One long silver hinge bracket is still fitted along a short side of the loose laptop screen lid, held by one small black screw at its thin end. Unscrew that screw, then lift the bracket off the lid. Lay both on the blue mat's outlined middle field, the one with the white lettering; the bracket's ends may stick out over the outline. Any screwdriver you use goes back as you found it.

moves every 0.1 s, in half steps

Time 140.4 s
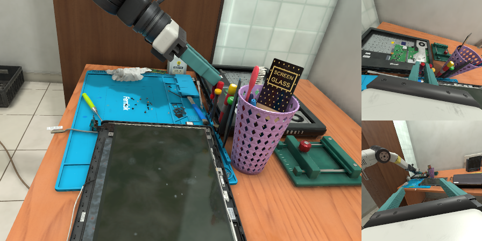C533 R366521274583507555555499417110e281435255 L525561389582556494498492400017e393480373

L498498499501500503500
L499500497501500505500
L501500498500502507500
L503500499501502510500
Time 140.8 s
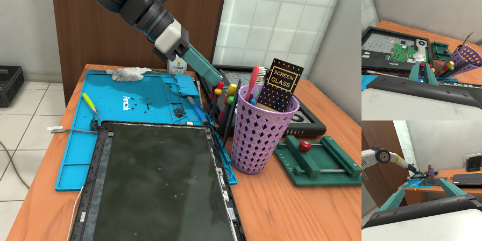C533 R365521274583507555555499417110e281435255 L525561389580559493497493400017e394481375

L504500500501500510500
L502500497501500510500
L499502497502500508500
L498500499501500505500
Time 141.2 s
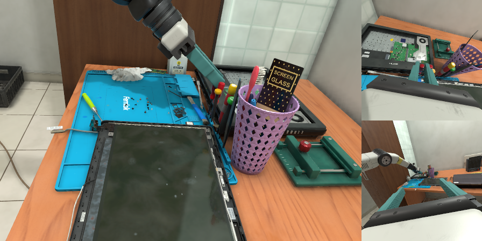C533 R366521274583507555555499417110e281435255 L527562389575565494498494400017e394486374

L498500499501500503500
hold
hold
L497498501500500500483
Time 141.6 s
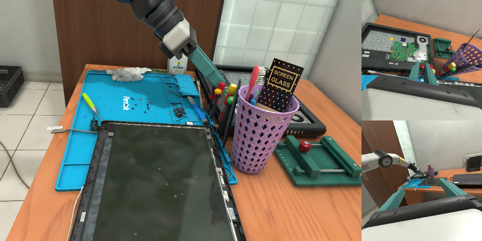C533 R365521274583507555555499417110e281435255 L527562389574566494498494400017e395488374

hold
hold
hold
hold
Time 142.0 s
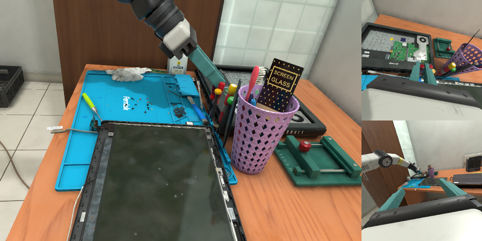C533 R366521274583507555555499417110e281435255 L527562389574567494498494400012e395488374

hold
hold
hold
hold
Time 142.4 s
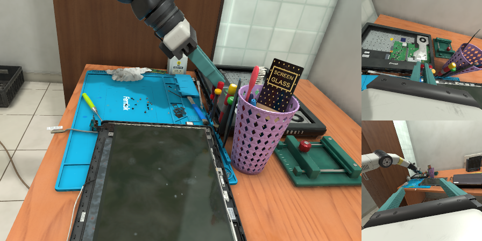C533 R365521274583507555555499417110e281435255 L527562389574567495498494400011e395488374

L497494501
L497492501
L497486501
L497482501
